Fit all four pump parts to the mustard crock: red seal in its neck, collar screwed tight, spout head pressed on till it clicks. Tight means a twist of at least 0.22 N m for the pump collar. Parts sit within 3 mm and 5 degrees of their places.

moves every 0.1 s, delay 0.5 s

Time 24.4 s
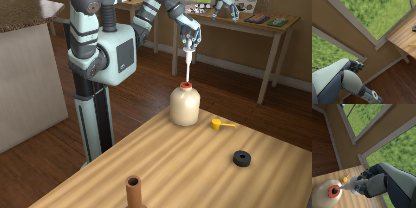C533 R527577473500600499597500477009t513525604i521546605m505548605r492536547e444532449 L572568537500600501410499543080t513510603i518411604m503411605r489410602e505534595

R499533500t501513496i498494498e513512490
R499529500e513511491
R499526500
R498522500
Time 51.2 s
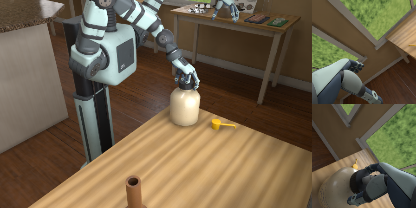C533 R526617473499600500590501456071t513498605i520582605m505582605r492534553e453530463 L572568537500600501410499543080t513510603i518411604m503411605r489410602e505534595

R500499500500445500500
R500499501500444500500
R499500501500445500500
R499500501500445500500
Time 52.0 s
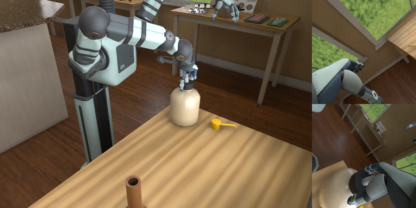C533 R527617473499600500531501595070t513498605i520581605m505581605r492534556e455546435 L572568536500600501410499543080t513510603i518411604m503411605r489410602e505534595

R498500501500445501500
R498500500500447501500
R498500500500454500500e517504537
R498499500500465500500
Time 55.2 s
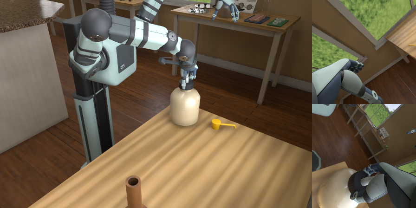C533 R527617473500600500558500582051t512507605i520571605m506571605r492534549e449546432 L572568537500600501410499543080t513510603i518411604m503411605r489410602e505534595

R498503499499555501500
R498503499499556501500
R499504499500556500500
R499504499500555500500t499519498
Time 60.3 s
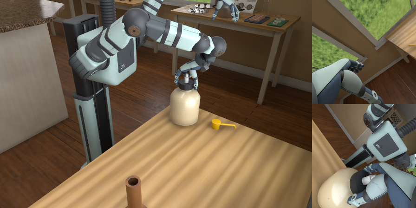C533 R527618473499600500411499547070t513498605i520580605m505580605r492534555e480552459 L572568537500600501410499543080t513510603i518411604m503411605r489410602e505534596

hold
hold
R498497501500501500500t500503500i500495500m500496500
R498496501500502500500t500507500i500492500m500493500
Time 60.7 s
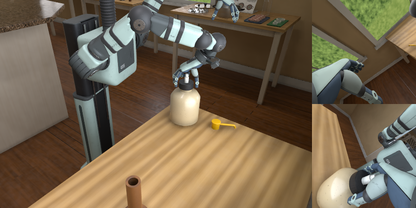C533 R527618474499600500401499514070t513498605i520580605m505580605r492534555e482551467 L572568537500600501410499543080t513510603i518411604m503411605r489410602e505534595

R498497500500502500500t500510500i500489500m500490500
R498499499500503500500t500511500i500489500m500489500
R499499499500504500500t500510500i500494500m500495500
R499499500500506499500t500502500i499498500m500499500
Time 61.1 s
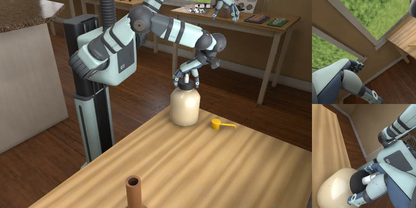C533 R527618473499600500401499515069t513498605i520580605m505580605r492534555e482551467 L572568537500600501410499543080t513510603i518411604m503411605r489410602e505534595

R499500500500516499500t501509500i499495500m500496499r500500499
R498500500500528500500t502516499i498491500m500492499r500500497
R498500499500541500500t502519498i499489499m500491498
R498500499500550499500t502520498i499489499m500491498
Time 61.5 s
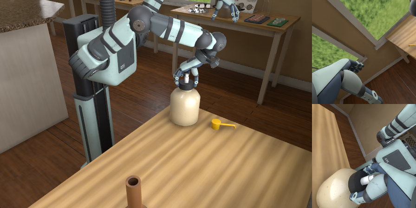C533 R527617474499600500402499519053t512505605i521571605m505571605r492534555e482551466 L572568537500600501410499543080t513510603i518411604m503411605r489410602e505534595

R498500499500554499500m500491498r500500498
R498499499501555499500r500500498
R498499499501555499500r500500498
R498500500500556500500
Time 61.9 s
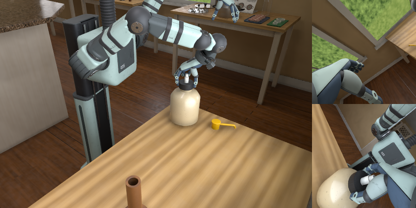C533 R527617474499600500412499547052t512506605i520570605m505571605r492534554e479551457 L572568537500600501410499543080t513510603i518411604m503411605r489410602e505534595

R498500500500556500500r500500498e462498471
R498500500500555499500
R498500500500555499500
R498500500500555500500t503520498r500501498
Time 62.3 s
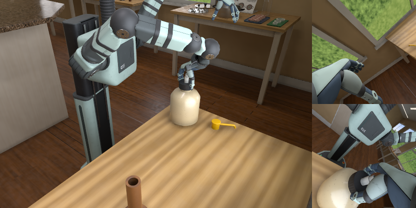C533 R527617473500600501471499596051t512506605i521570605m505570605r492534551e465548441 L572568537500600501410499543080t513510603i518411604m503411605r489410602e505534595

R498501500500556500500
R498501501500556500500
R497501501500555500500
R497502501500555500500t504519498r499501499e515475546
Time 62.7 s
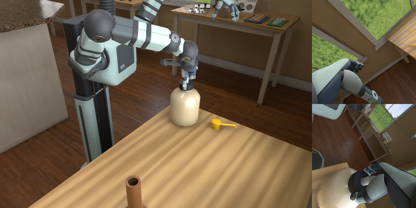C533 R527617473500600500540500592051t512506605i521570605m505570605r492534549e453547432 L572568537500600501410499543080t513510603i518411604m503411605r489410602e505534596

R498502501499556500500
R498503501499556500500
R498503501499555500500
R498503500500554500500
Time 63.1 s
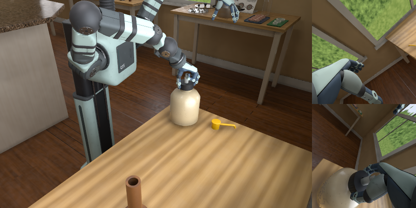C533 R527617473500600501597499524051t512507605i521571605m505571605r492535548e446538440 L572568536500600501410499543080t513510603i518411604m503411605r489410602e505534595

R498503500500547500500
R498503500499537501500
R499503500499521501500
hold
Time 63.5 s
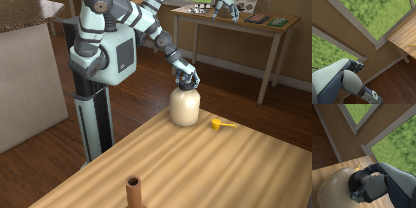C533 R527617473501600500590499456051t513507605i521571605m505571605r491536547e453531458 L572568537500600501410499543080t513510603i518411604m503411605r489410602e505534595

R498503500
hold
R499500499500500500500
Rt501519498
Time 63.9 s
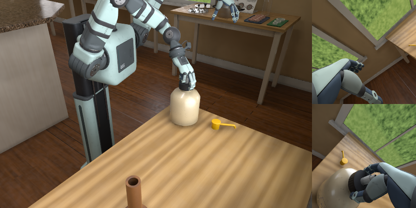C533 R526617473501600499542499409051t514507605i521571605m505570605r491536547e463533478 L572568537500600501410499543080t513510603i518411604m503411605r489410602e505534595

hold
hold
R499500499
hold
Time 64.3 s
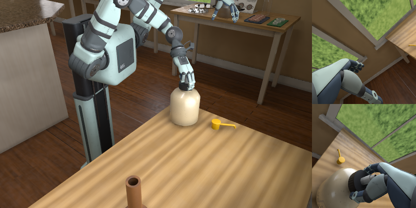C533 R526617473501600499536498407051t514506605i521570605m505570605r491536547e464533479 L572568537500600501410499543080t513510603i518411604m503411605r489410602e505534595

hold
Rt500520498m500492499
Rt500519498
R499501500t500509500i499495500m500496500
R499503500500498500500t501500500i500501500m500500499
Rt500499500m500501500
R498503501500497501500
R498502501500496501500t500499500i500501500m500501500
R498500501500494500500t500499500i500502500m500502500
R498499500501487499500t500495500i500506500m500506500r500500501
R499499500501476500500t500493500i500510500m500510500r500499504
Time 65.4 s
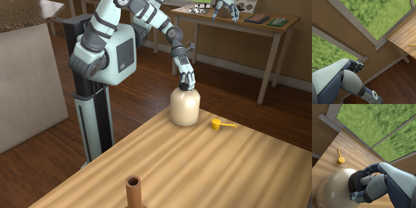C533 R527617473501600499537498407054t514505604i520571605m505571605r491536547e464533479 L572568537500600501410499543080t513510603i518411604m503411605r489410602e505534595

R499499499501464500500t499495500i500508500r501498505
R498499498500453500500i499503500m500504500r501498506
R498499499501447499500r500499505
R499499499501445500500
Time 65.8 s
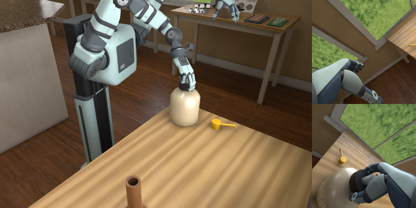C533 R526618473500600499542499409056t514504604i520573605m505572605r491536547e463533478 L573568537500600501410499543080t513510603i518411604m503411605r489410602e505534595

R499499499501445500500r500500502e480523435
R499499500500445499500
R500499500500445499500
R500499500500444500500
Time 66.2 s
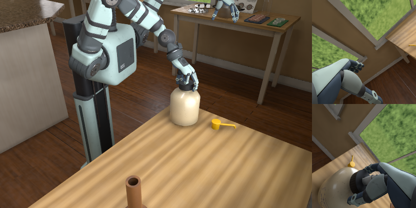C533 R527618473500600500580500440071t513498604i520582605m505582605r492534552e455530465 L572568537500600501410499543080t513510603i518411604m503411605r489410602e505534595

R499499500500445500500
R499500500500445499500
R499500500500444499500
R499500501500445500500
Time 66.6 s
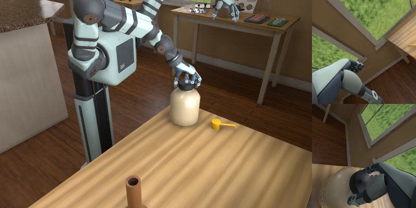C533 R526618473500600501597500526071t513498604i520581605m505581605r492533555e445541436 L572568536500600501410499543080t513510603i518411604m503411605r489410602e505534596

R499500501500445500500
R499500501500445500500
R499500501500445500500
R498500501500445500500
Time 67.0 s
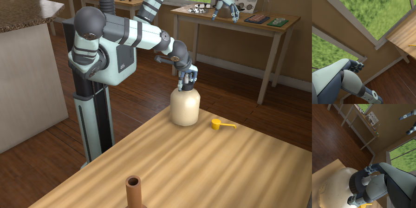C533 R527618473500600501557499582071t513498604i520581605m505581605r492533555e450546432 L572568536500600501410499543080t513510603i518411604m503411605r489410602e505534596

R498500501499445500500
R498500500499446500500
R498500500500452500500
R498500500500460500500e513503534
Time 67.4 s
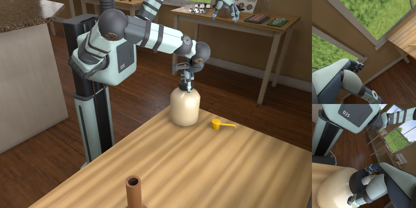C533 R527618473500600501470499595071t513498604i520581605m505581605r492533555e470549444 L572568536500600501410499543080t513510603i518411604m503411605r489410602e505534596

R498499499500474500500
R498499499500489500500
hold
R499500499500500500500
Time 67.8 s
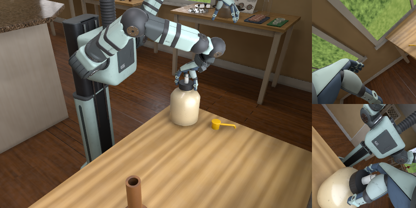C533 R527618473500600500411499545071t513498604i520581605m505581605r492533555e481552461 L572568537500600501410499543080t513510603i518411604m503411605r489410602e505534596

hold
Ri500499500m500499500
R498499500500501500500t500504500i500496500m500496500
R498497500500502500500t500507500i500492500m500492500
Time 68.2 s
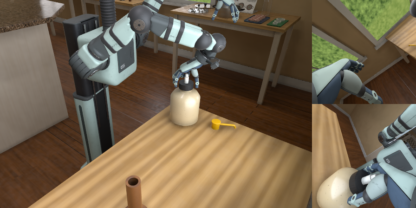C533 R527618474499600500401499515071t513498604i520581605m505581605r492533555e482551467 L572568537500600501410499543080t513510603i518411604m503411605r489410602e505534595

R498496500500502500500t500510500i500490500m500490500
R498498500500502500500t500511500i500489500m500489500
R498499500500503500500t500501500i500499500m500499500
R499499500500504499500t500507500i500497500m500498500r500500499
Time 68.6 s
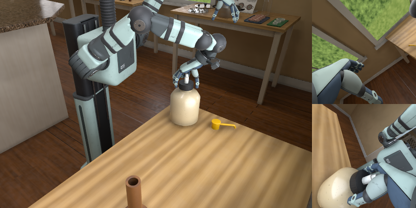C533 R527618474499600500401499514070t513498604i520580605m505581605r492533555e482551467 L572568537500600501410499543080t513510603i518411604m503411605r489410602e505534595

R499500499500511499500t501517499i499493500m500494499r500500498
R499500499500522500500t502525497i499488499m500489498
R498500499500534500500t502523497r500500497
R498500500500544499500t503525496i499485499m500487498
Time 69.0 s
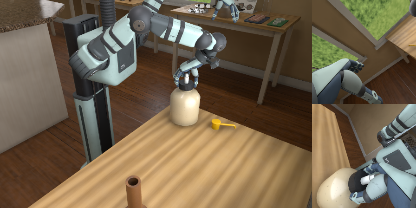C533 R527617474499600500401499517054t513506605i520572605m505572605r492533555e482551467 L572568537500600501410499543080t513510603i518411604m503411605r489410602e505534595

R498500500500549499500r500500498
R498501500501550500500r500500498
R498501500501550500500r500500498
R498501500500550499500
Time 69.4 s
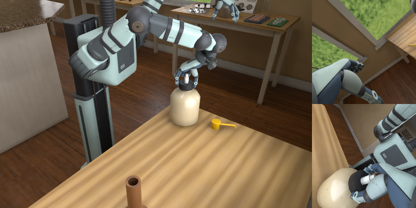C533 R527617474500600500406499534051t512508605i520572605m505572605r492534554e481551462 L572568537500600501410499543080t513510603i518411604m503411605r489410602e505534595

R498501500500551499500r500501498
R498501500500551500500e465499473
R498502500500550500500
R498502501500550500500
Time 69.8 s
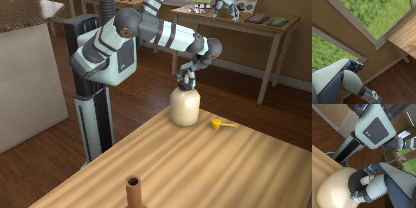C533 R527618474500600501457499590051t512507605i520571605m505570605r492534551e468549444 L572568537500600501410499543080t513510603i518411604m503411605r489410602e505534596

R498502501500551500500t504526496r500501499
R498503501500551500500
R498503501500551500500
R498504502500551500500
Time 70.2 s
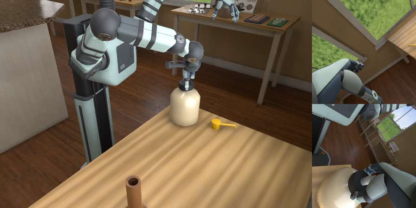C533 R527618473500600500530500596051t512507605i520571605m505570605r492534549e453547433 L572568537500600501410499543080t513510603i518411604m503411605r489410602e505534595

R498505502499551500500t505526496r500501499
R498505502499550501500e520478548
R499505501500545501500
R499505501500538500500
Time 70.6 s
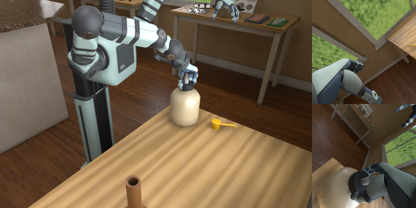C533 R527618473500600500581500558051t512507605i520571605m505571605r492535548e446544433 L572568536500600501410499543080t513510603i518411604m503411605r489410602e505534595

R498506501499530500500
R499506501499525501500t506526496
R499506501500521501500
R499506501500517501500t509526496i497487499m499488498
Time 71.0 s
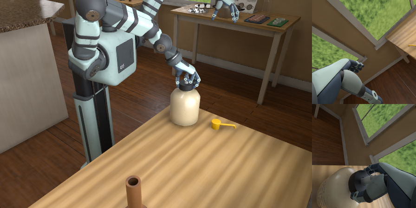C533 R527618473501600499598499479051t512508605i520571605m505571605r492536547e451533452 L572568537500600501410499543080t513510603i518411604m503411605r489410602e505534595

R498506500500514501500
R498506500500513501500t512526496
R498506500500512501500
R498506500500510501500t514526496
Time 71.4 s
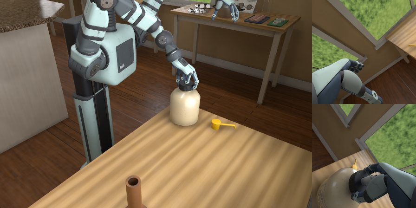C533 R527618473501600499583498444050t510508605i521570605m506571605r492536547e455531463 L572568537500600501410499543080t513510603i518411604m503411605r489410602e506534595

R498506500500507501500
Rt517526495i497487498
hold
hold
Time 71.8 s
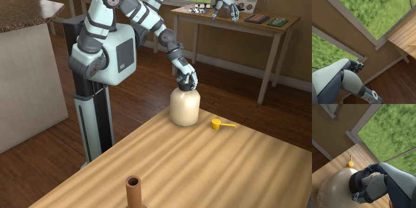C533 R527618473501600499569498428050t508508604i520570605m506571605r492536547e458531470 L572568537500600501410499543080t513510603i518411604m503411605r489410602e506534595

R499500499500500500500t518527495
hold
hold
hold
